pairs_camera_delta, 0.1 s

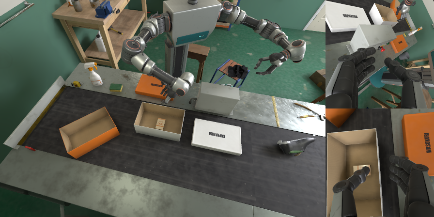R 8 -69 1064, -52 36 77, 23 -81 54, 44, tips 0 -32 145, 23 30 147, 0 30 147, -23 30 147. L 619 -249 1040, -81 49 32, -54 -83 -10, 19, tips 0 19 145, 23 -18 147, 0 -18 147, -23 -18 147. Base. Camera 1038, 0 -56 -83

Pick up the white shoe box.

R: position x=+0 y=+14 z=+17 rotation rx=-0.2 ry=-0.1 rz=-0.2 grip=-4 thumb thumb_x=+0 thumb_y=+5 thumb_z=-1 index index_x=+0 index_y=-3 index_z=-1 middle middle_x=+0 middle_y=-2 middle_z=+0 ring ring_x=+0 ring_y=-3 ring_z=-1 | L: position x=+0 y=+0 z=+0 grip=+1 thumb thumb_x=+0 thumb_y=+1 thumb_z=+0 index index_x=+0 index_y=+0 index_z=+0 middle middle_x=+0 middle_y=-1 middle_z=+0 ring ring_x=+0 ring_y=+0 ring_z=+0 | base forward=+0 left=+0 turn_left=+0.0
